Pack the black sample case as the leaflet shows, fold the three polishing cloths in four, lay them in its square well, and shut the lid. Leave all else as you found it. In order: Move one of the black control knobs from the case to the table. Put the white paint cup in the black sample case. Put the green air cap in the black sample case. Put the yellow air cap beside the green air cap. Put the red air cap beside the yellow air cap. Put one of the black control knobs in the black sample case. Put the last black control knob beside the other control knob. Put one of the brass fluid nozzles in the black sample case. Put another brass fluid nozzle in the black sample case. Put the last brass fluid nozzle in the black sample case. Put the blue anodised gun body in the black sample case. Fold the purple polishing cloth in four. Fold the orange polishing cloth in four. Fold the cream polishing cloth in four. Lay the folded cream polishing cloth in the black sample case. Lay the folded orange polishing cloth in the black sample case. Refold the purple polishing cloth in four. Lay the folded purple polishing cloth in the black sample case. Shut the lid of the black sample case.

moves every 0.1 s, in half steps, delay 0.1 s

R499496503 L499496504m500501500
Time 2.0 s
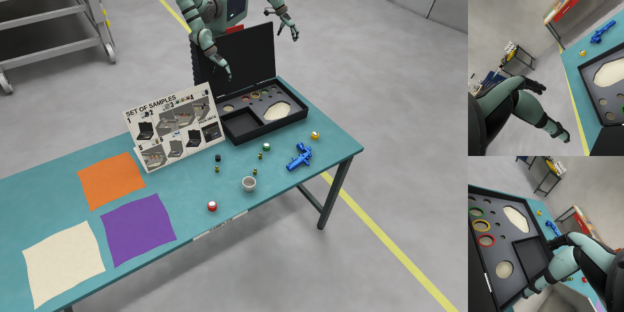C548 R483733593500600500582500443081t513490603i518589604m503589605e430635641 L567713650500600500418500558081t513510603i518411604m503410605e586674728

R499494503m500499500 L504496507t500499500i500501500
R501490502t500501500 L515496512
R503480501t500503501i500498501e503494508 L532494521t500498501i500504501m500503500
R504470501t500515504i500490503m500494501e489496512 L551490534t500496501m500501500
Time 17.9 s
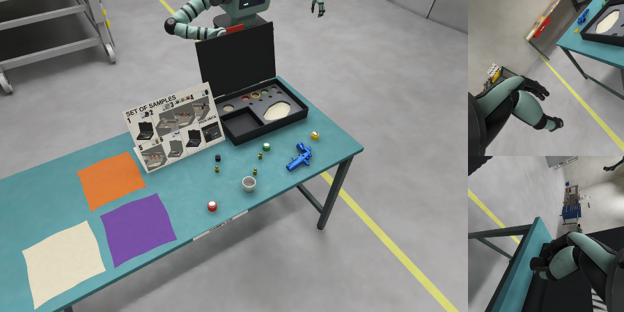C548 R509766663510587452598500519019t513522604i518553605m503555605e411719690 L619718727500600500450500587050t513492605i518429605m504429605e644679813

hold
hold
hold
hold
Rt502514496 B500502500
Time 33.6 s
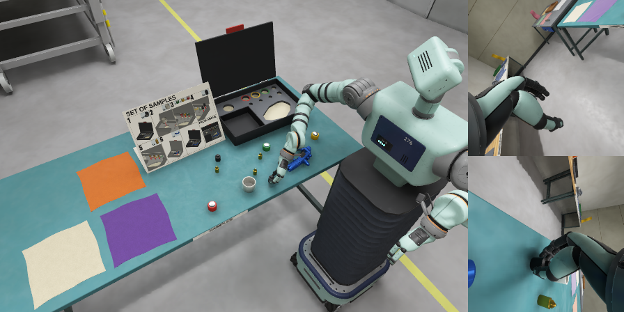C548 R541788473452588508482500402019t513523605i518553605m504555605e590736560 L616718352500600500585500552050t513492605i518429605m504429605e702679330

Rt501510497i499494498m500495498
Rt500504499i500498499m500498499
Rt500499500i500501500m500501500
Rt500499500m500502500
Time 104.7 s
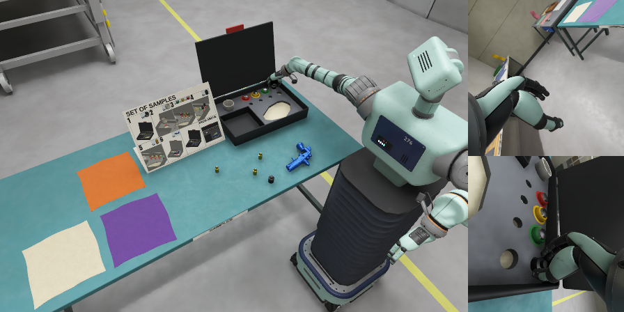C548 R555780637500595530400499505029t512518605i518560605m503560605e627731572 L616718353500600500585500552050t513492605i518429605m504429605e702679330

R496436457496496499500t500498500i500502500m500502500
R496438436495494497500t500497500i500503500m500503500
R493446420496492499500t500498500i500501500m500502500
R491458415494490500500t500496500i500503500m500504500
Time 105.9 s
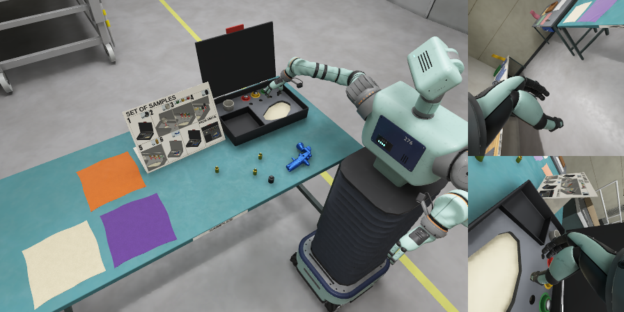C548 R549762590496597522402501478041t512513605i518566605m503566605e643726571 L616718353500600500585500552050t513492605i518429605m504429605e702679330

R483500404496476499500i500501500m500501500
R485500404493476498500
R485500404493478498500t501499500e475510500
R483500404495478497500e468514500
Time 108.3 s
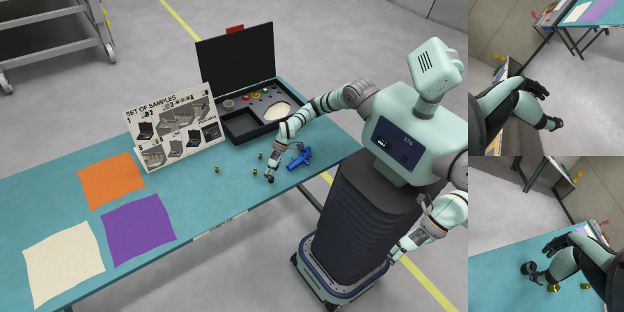C548 R540777473497600502441500419043t513512605i518567605m503567605e595749550 L616718352500600500585500552050t513492605i518429605m504429605e702679330

hold
hold
hold
R503498503
hold
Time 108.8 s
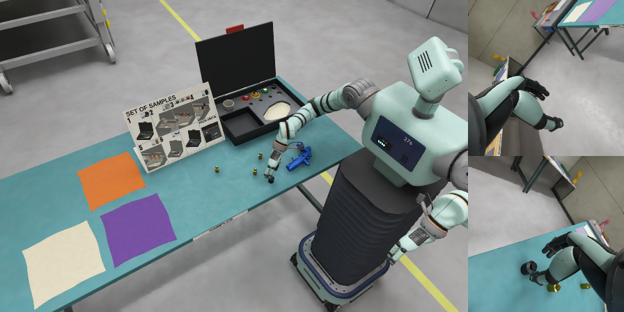C548 R540777473497600502441500419043t513512605i518567605m503567605e595749550 L616718352500600500585500552050t513492605i518429605m504429605e702679330

hold
hold
R501504502
R501514502
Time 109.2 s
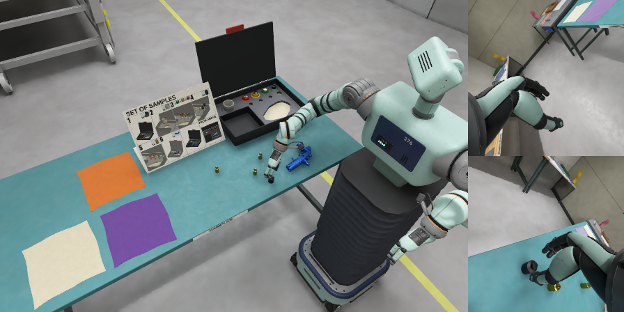C548 R540778474497600502441500419043t513512605i518567605m503567605e595749551 L616718352500600500585500552050t513492605i518429605m504429605e702679330

R503526501
R505536503
R503530503
R503516501
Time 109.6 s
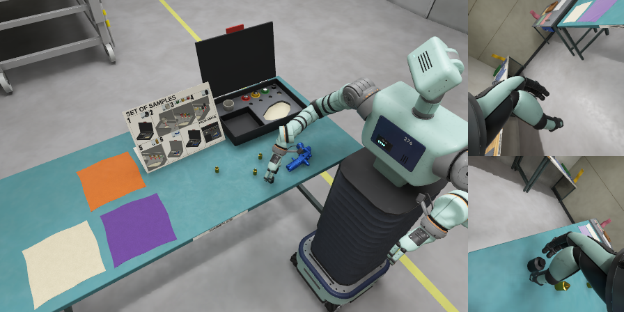C548 R541785474497600502441500419043t513512605i518567605m503567605e598751550 L616718352500600500585500552050t513492605i518429605m504429605e702679330

R503506501
hold
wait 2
Rt500505500i500495500m500495500
hold
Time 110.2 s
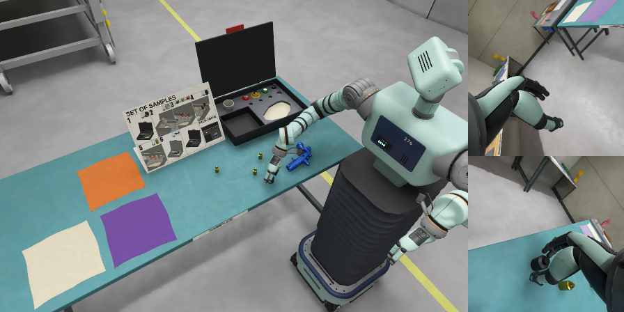C548 R541786474497600502441500419043t513512605i518567605m503567605e600752549 L616718352500600500585500552050t513492605i518429605m504429605e702679330

Rt500505500i500495500m500495500
Rt500506500i500495500m500495500
Ri500495500m500495500
Rt499506500i500495500m500495500
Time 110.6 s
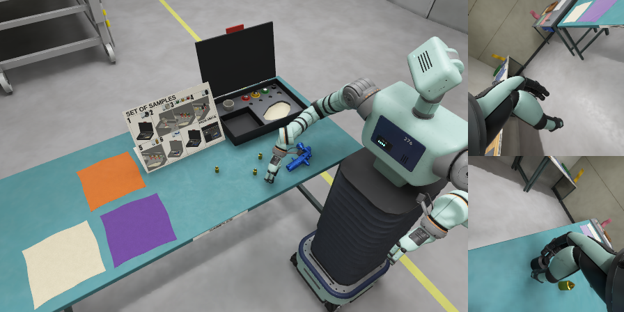C548 R541786474497600502441500419031t513517605i518561605m503561605e600752549 L616718352500600500585500552050t513492605i518429605m504429605e702679330

Rt499506500i500495500m500494500
Rt500506500i500495500m500494500
Rt500502499i500499500m500499499
Rt501508498i500497499m501498499
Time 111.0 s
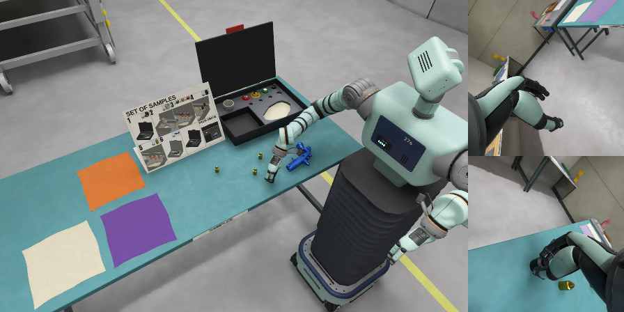C548 R541786474497600502441500419021t513522605i518556606m503556606e600752549 L616718352500600500585500552050t513492605i518429605m504429605e702679330

Rt501513496i499494498m501497498
Rt501516495i499491497m500495498
Rm500494498
Rt501512497i500493498m500495498
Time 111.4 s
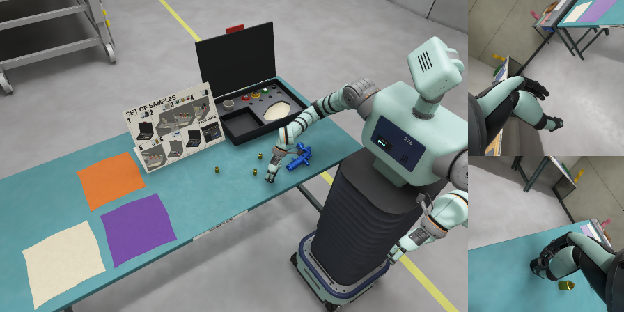C548 R541786474497600502441500419019t513524605i518555605m503556605e600752549 L616718352500600500585500552050t513492605i518429605m504429605e702679330

Rt500509498i500494499
hold
Rm501496499
R501490504
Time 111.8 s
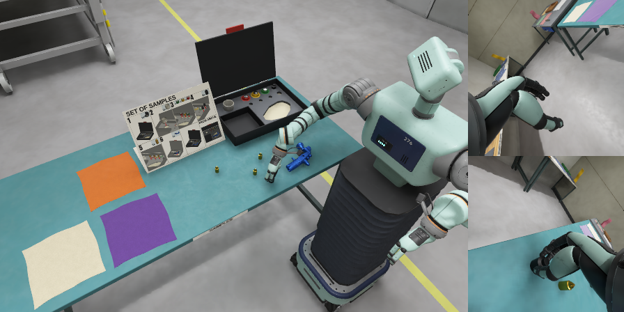C548 R541786474497600502441500419019t513523605i518555605m503556605e600752549 L616718352500600500585500552050t513492605i518429605m504429605e702679330

R501478508
R499456517
R501430527e482468529
R502426544502506499500t501511497i499494498e494462538
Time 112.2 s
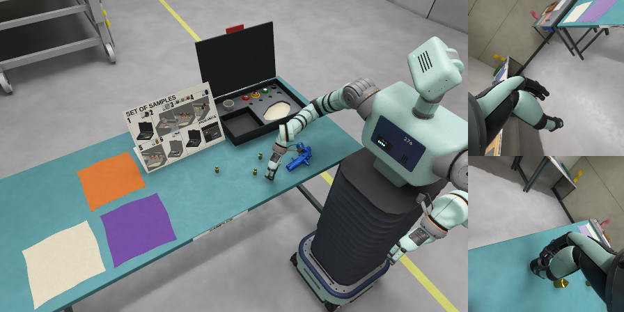C548 R541781476497600502441500419020t513523605i518555606m504556606e598749552 L616718352500600500585500552050t513492605i518429605m504429605e702679330

R506444561501516497500t501512497i499493498m500495498e517462545
R509464579499522498500t501514496m500494498e545466546
R513478590500526500500i500492498e565472544
R514484594500530500500i500492497e574476539
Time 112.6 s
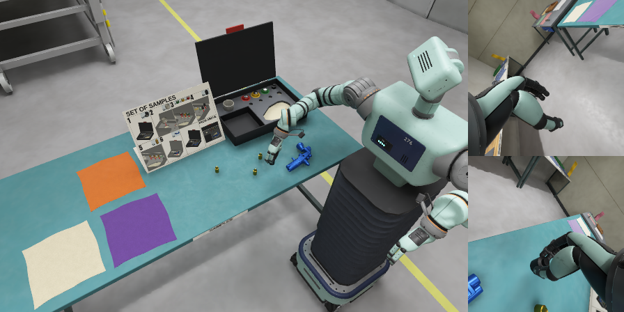C548 R541769489498600502433500425019t513524605i518555605m504556605e602741561 L616718352500600500585500552050t513492605i518429605m504429605e702679330

R513488597500530500500e578476531
R513490597502530499500e575476524
R513488597503532501500e575478517
R513488597503532501500e571480512
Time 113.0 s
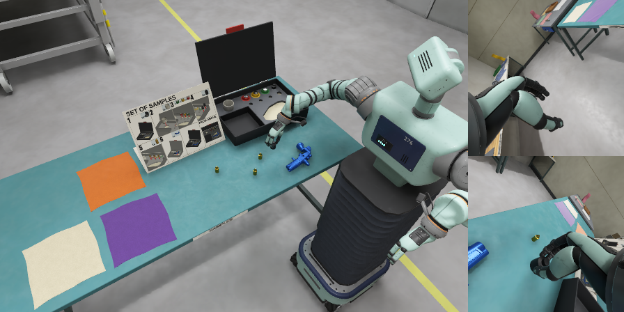C548 R544767507498600502420500440019t513524605i518555605m503556605e618736569 L616718353500600500585500552050t513492605i518429605m504429605e702679330

R513488597502530499500e564480508
R513488597502530499500
R513490597502530499500
R512492599502532499500
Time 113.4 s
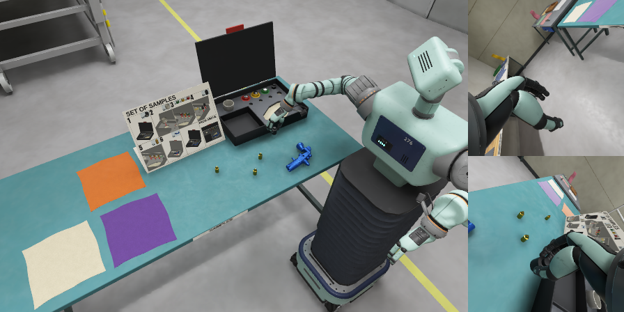C548 R546764529499600503408500460019t513524605i518555605m503556605e633731571 L616718353500600500585500552050t513492605i518429605m504429605e702679330

R513494597502532499500
R517496596500530500500e541494491
R518496597501530502500
R518498597503530501500
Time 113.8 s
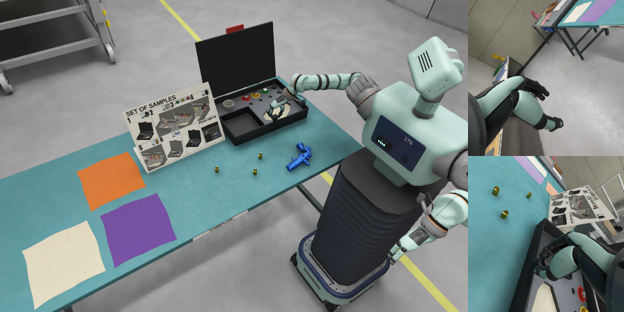C548 R549763553500600503401500485019t513524605i518555605m503556605e643728570 L616718353500600500585500552050t513492605i518429605m504429605e702679330

R517500596502530499500
R517500596502530499500
R517498596502530499500t502514496i499493498
R517498596502530499500e506500498
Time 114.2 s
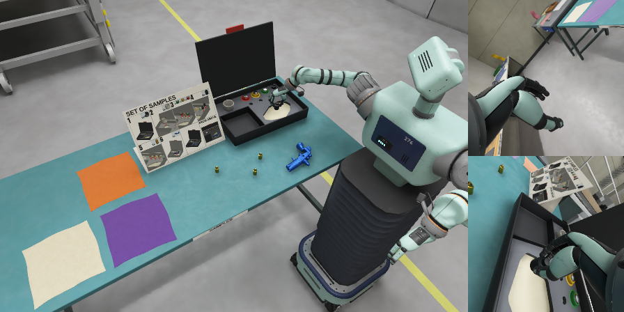C548 R553763574501600503400500508019t513524605i518554605m503556605e648726569 L616718353500600500585500552050t513492605i518429605m504429605e702679330

R517500596502530499500
R517500596500530500500
R516498594502528499500
R518502593502528499500
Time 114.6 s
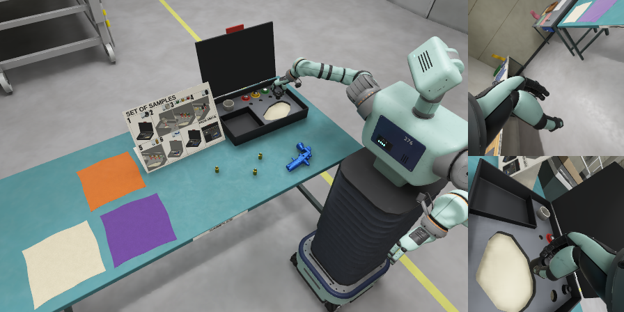C548 R557763596501600502405501530019t513524605i518555605m503556605e649725570 L616718353500600500585500552050t513492605i518429605m504429605e702679330

R518508591502528499500
R518522585503522501500
R516542575
R515548558
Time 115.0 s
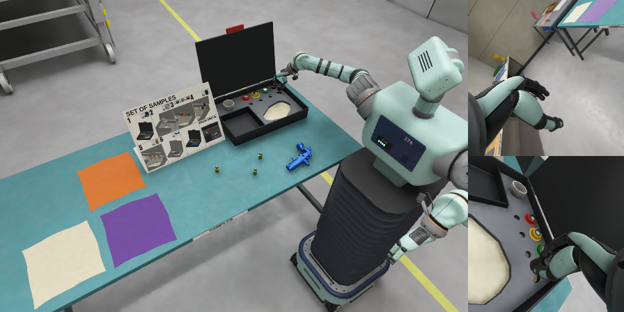C548 R560766616502600502412501548019t513524605i518555605m503556605e645724571 L616718353500600500585500552050t513492605i518429605m504429605e702679330

R510536537
R506520517
R502508506
R500500500502502499500t501510497i499495499m500496498
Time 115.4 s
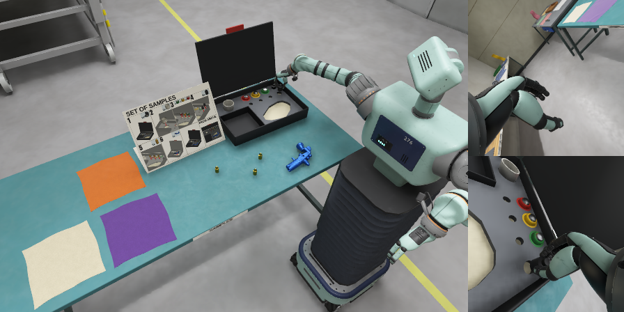C548 R563774625502600502412500548019t513524605i518555605m503556605e641727571 L616718353500600500585500552050t513492605i518429605m504429605e702679330

hold
hold
Rt500509498
R499502498
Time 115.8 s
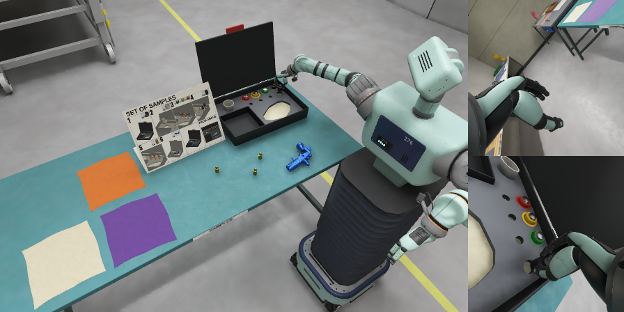C548 R563775625502600503413500549019t514524604i518555605m503556605e641728571 L616718353500600500585500552050t513492605i518429605m504429605e702679330

R499506496
R499506496502500499500e498510494
R499506498e497512492
R499506498
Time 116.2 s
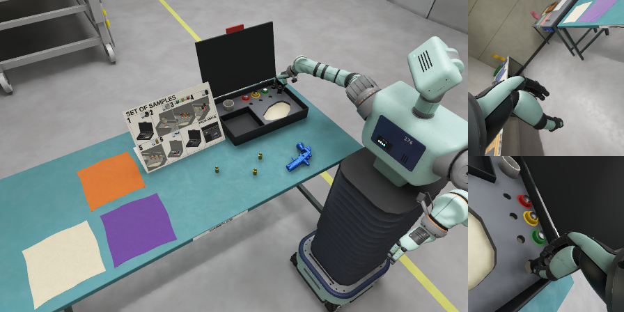C548 R563776625502600503413500549019t513523605i518555605m503556605e641729570 L616718353500600500585500552050t513492605i518429605m504429605e702679330

R499506498
R501506497
R501506497
R499508498
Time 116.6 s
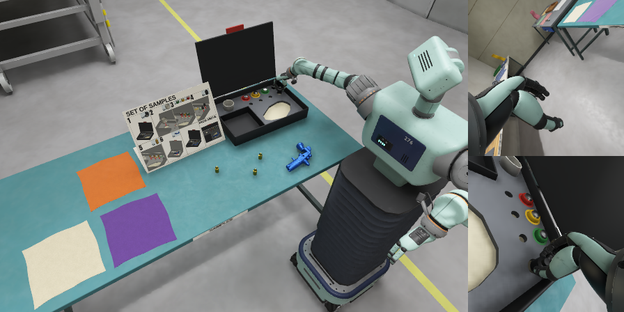C548 R562778625502600504413500549019t513523605i518555605m503556605e640730569 L616718353500600500585500552050t513492605i518429605m504429605e702679330

R499508498
R502510499t499511497
R500506500t499510497
hold
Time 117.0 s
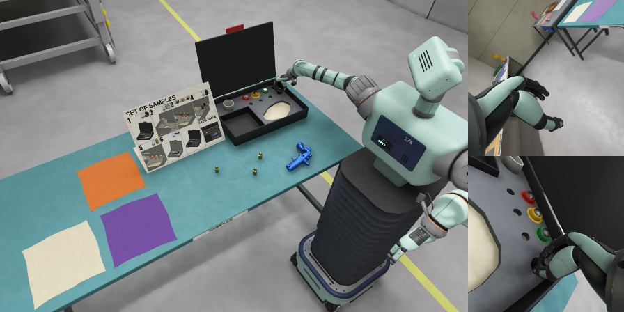C548 R562781625502600504413500549019t513523605i518555605m503556605e640732569 L616718353500600500585500552050t513492605i518429605m504429605e702679330

hold
hold
hold
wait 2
R499496498
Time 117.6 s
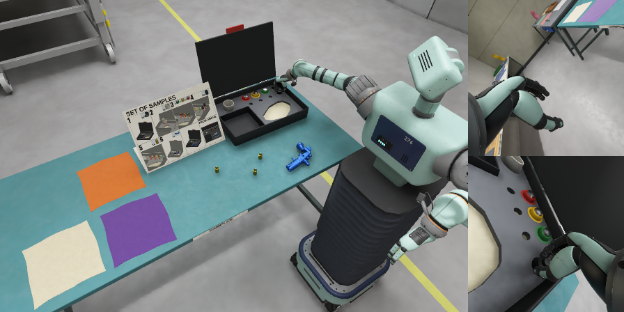C548 R562781625502600504413500549019t513524604i518555605m503556605e640732569 L616718353500600500585500552050t513492605i518429605m504429605e702679330

hold
hold
Rt500507498i500496499m500497499
Rt500502500i500499500m500499500
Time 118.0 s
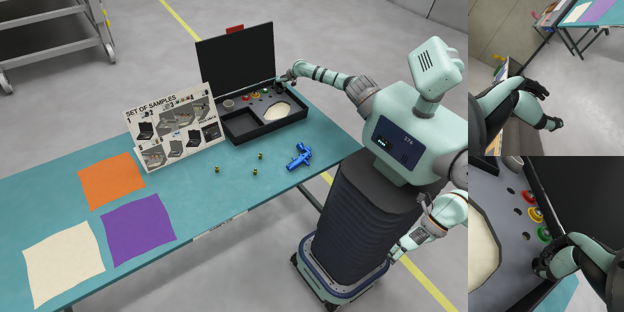C548 R562781625502600504413500549019t513524604i518555605m503556605e640732569 L616718353500600500585500552050t513492605i518429605m504429605e702679330

Rt500499500i500501500m500501500
Rt500499500i500501500m500501500
Rt500499500i500502500m500502500
Rt500498500i500503500m500503500
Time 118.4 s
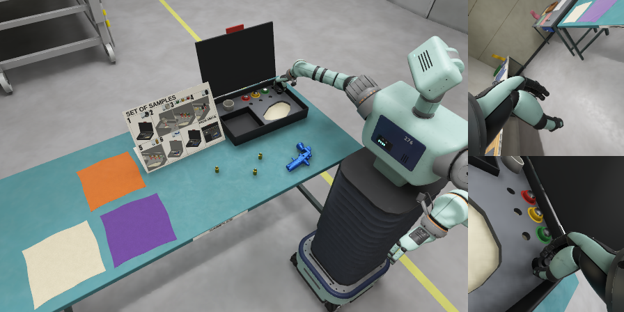C548 R562781625502600504413500549023t512522605i518556605m503558605e640732569 L616718353500600500585500552050t513492605i518429605m504429605e702679330

Rt500496500i500504500m500504500
Rm500502500
hold
hold
Rm501500500
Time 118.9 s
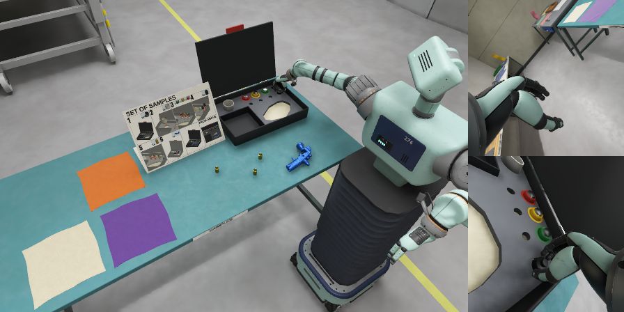C548 R562781625502600504413500549030t512518605i518561605m503561605e640732569 L616718353500600500585500552050t513492605i518429605m504429605e702679330

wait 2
R501484497
R501468496i500501500m500501500
R496448482500494500500
R493434466498488501500t500498500i500502500m500502500
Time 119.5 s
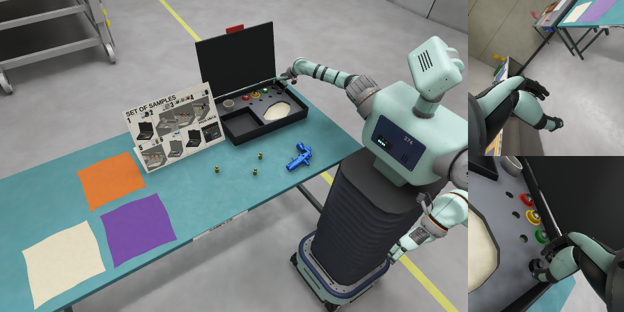C548 R562777624502600504413500549031t512518605i518561605m504561605e641730569 L616718353500600500585500552050t513492605i518429605m504429605e702679330

R489442441496482501500m500501500
R484456419496476501500t500498500i500502500m500502500
R483464411496474501500
R481472410494474502500m500501500e515498495
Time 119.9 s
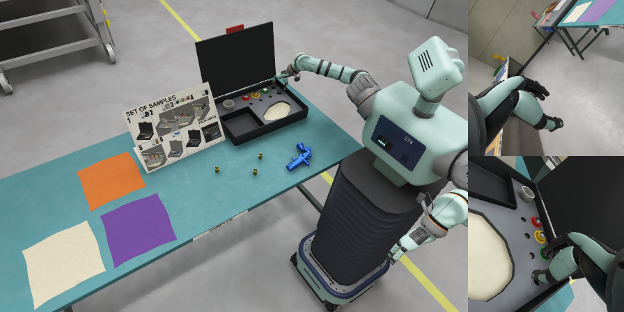C548 R560765610501600503406500535035t512516605i518563605m504563605e646725571 L616718353500600500585500552050t513492605i518429605m504429605e702679330

R476484407494474502500
R471496406498474501500
R469502407498474501500
R469504407498474501500
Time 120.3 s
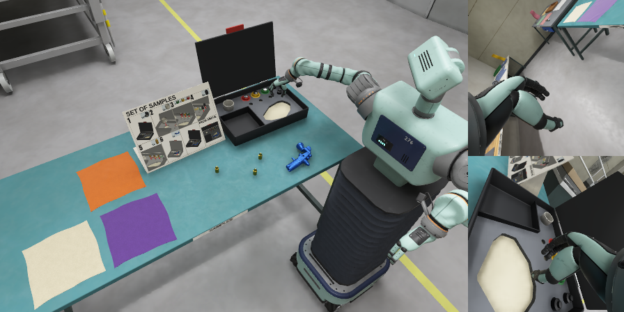C548 R554763589500600501401500516036t512516605i518564605m504564605e648725570 L616718353500600500585500552050t513492605i518429605m504429605e702679330

R467504406498474501500
R467502406497476499500t500499500e473516502
R469502407497476499500
R470504409498474501500
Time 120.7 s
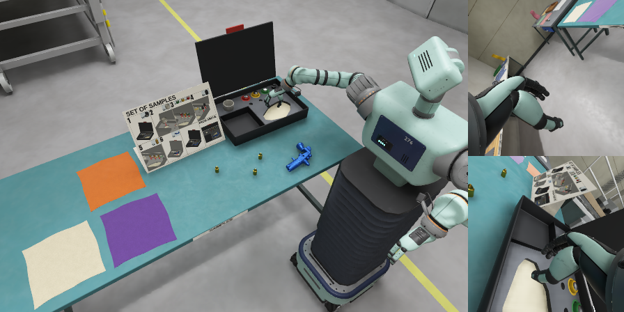C548 R547765569500600501400500497036t512515605i518564605m504564605e644728570 L616718353500600500585500552050t513492605i518429605m504429605e702679330

R470504409500474500500
R472502408500476500500i500501500
R470502409498476501500e451518499
R469502407498474501500e444520495
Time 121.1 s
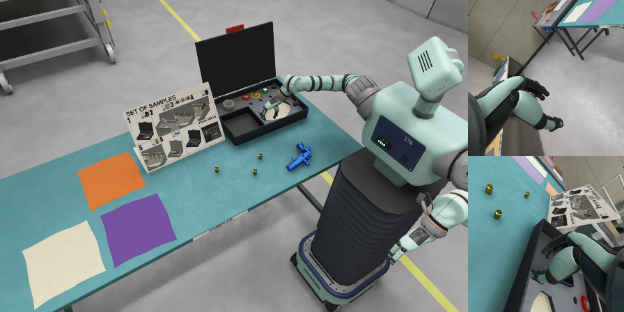C548 R541766548500600501402500478036t512515605i518564605m504564605e635730571 L616718353500600500585500552050t513492605i518429605m504429605e702679330

R470502409498476501500
R470502409498476501500t501499500m500501500
R472504408500474500500
R473508412500476500500
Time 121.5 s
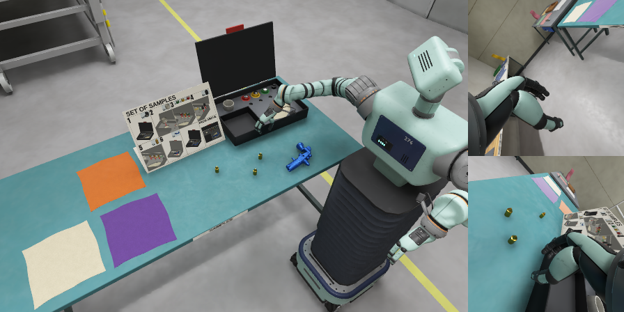C548 R534767527500600501408500460037t513515605i518565605m504564605e621734570 L616718353500600500585500552050t513492605i518429605m504429605e702679330

R482528420498486501500e450534470
R489544430498494501500e472548461
R496538451e485538467
R501524472e496524480
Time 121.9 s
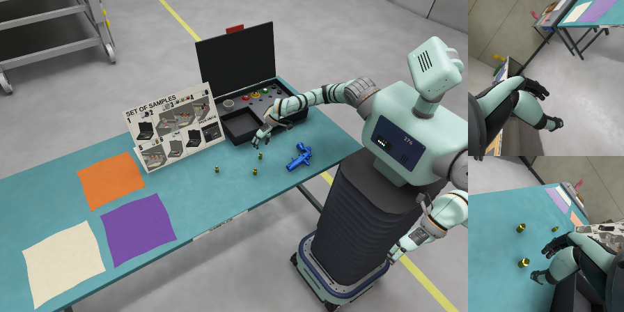C548 R530773512500600501412500452038t513514605i518565605m504565605e610740564 L616718353500600500585500552050t513492605i518429605m504429605e702679330

R503510489
hold
R500498500
hold
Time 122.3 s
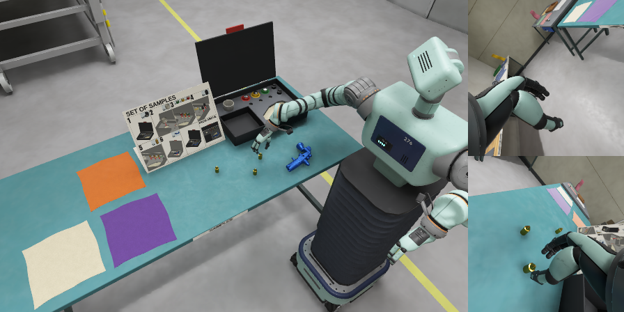C548 R530777508499600501413500451038t513514605i518565605m504565605e609744562 L616718353500600500585500552050t513492605i518429605m504429605e702679330

hold
R503504501
R503514501t500501500
R503528501t500505500i500497500m500498500
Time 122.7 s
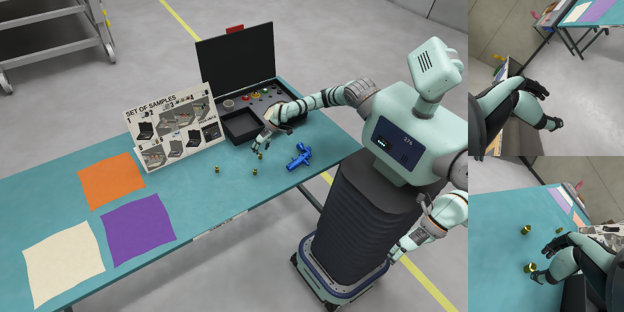C548 R530778508499600500413500451038t513514605i518565605m504565605e610744561 L616718353500600500585500552050t513492605i518429605m504429605e702679330

R503538501499500498500t500502500i500498500
R503530501t500504500i500497500
R500518500498500501500t500499500i499500500
Ri500501500
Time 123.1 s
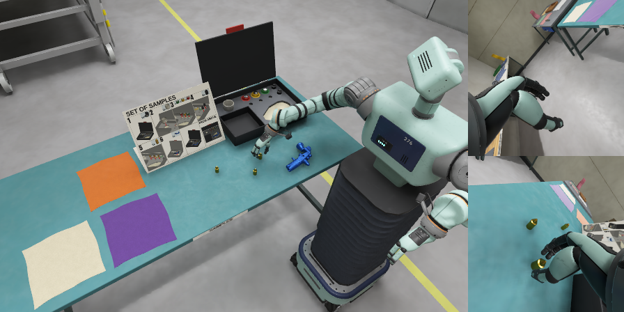C548 R530785508500600500413500451033t513517605i518562605m504563605e611746559 L616718353500600500585500552050t513492605i518429605m504429605e702679330

Ri500501500
R503498501
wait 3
Rt500505500i500495500m500495500
hold
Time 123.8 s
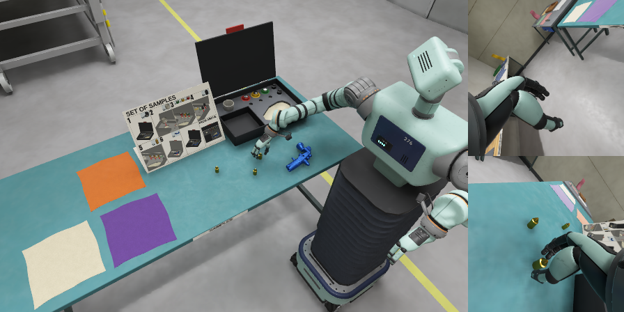C548 R530787508500600499413500451034t513516605i518563605m504563605e612747559 L616718353500600500585500552050t513492605i518429605m504429605e702679330

Rt500505500i500495500m500495500
Rt500505500i500495500m500495500
Rt500505500i500495500m500495500
Rt500504500i500495500m500495500
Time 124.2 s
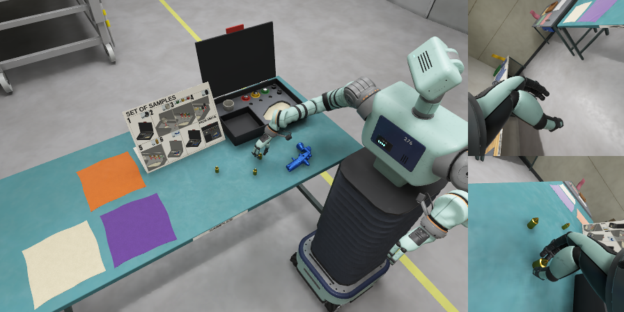C548 R530787508500600499413500451021t513523605i518556605m504556605e612747559 L616718353500600500585500552050t513492605i518429605m504429605e702679330

Rt500504500i500494500m500495500
Rt500505500i500494500m500495500
Rt499500500i500494500m500499500
Rt500504499i500498499m500498499
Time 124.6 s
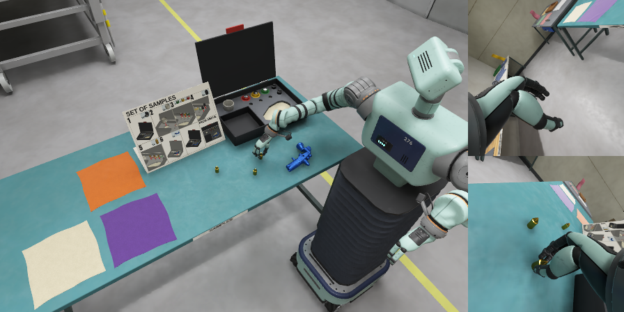C548 R530786508500600499413500451013t513525605i518550606m504551606e612747559 L616718353500600500585500552050t513492605i518429605m504429605e702679330

Rt500509497i500496498m500497498
Rt501513496i499495497m500496498
Rt501510497i499496498m500497499
Ri500495498m500496498
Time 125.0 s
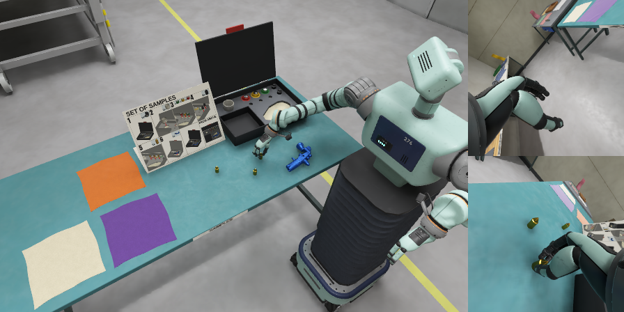C548 R530787508500600499413500451011t513527604i518549605m503551605e612747559 L616718353500600500585500552050t513492605i518429605m504429605e702679330

hold
hold
R501484504
R501466508
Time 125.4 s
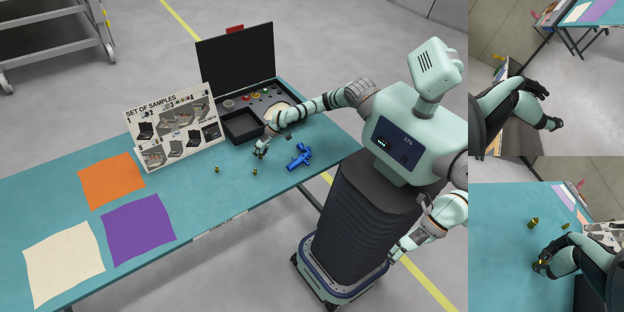C548 R530786508500600499413500451011t513527604i518549605m503551605e612747559 L616718353500600500585500552050t513492605i518429605m504429605e702679330

R499440515e490474522
R499420523t500510497i499494498e487460530
R502420533t500511497i499493498m500495499e493454536
R506432542500504500500t500512496e505456534
